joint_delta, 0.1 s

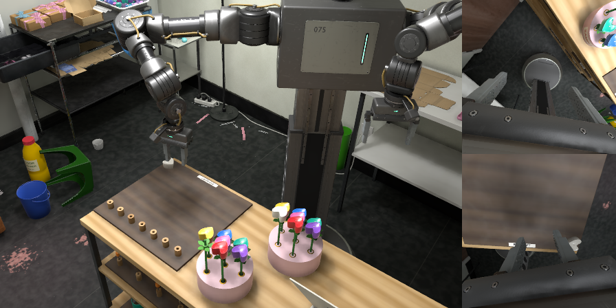R joints 94 89 -120 129 -69 -16 -35, 271 -498 139, 0 0 -100, -31 -95 0, 49. L joints 128 14 -121 136 -51 12 -153, 365 130 321, 0 0 -100, 0 -100 0, 110. Torso joints 889. Camera 1430 -232 1043, -80 -6 -60, -7 100 0

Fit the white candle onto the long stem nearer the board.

R459604475495557465486500
